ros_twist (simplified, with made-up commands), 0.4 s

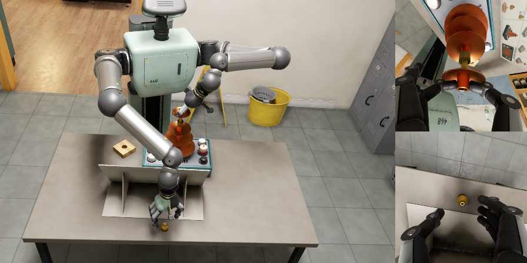R 647 -150 77, 0 0 -100, -8 -100 0, 65, tips 0 -42 145, 23 40 147, 0 40 147, -23 40 147. L 297 23 310, -40 -32 -86, 65 -76 -2, 18, tips 0 22 129, 23 -78 144, 0 -14 131, -23 -89 140. Base. Camera 1428 -445 1245, -68 34 -65, 37 93 9

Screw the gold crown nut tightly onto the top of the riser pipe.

right_twist: {linear: {x: -0.001, y: -0.003, z: -0.044}, angular: {x: 0.00, y: 0.00, z: 0.00}}
right_gripper: {position: 0.054}
right_thumb: {thumb_x: 0.000, thumb_y: 0.016, thumb_z: 0.000}
right_index: {index_x: 0.000, index_y: -0.017, index_z: 0.000}
right_middle: {middle_x: 0.000, middle_y: -0.020, middle_z: 0.000}
right_ring: {ring_x: 0.000, ring_y: -0.019, ring_z: 0.000}
left_twist: {linear: {x: 0.000, y: -0.001, z: -0.017}, angular: {x: 0.00, y: 0.00, z: 0.00}}
left_gripper: {position: 0.003}
left_thumb: {thumb_x: 0.000, thumb_y: -0.003, thumb_z: 0.001}
left_index: {index_x: 0.000, index_y: 0.000, index_z: 0.002}
left_middle: {middle_x: 0.000, middle_y: 0.004, middle_z: -0.004}
left_ring: {ring_x: 0.000, ring_y: 0.000, ring_z: 0.000}
cmd_vel: {linear: {x: 0.000, y: 0.000}, angular: {z: 0.000}}
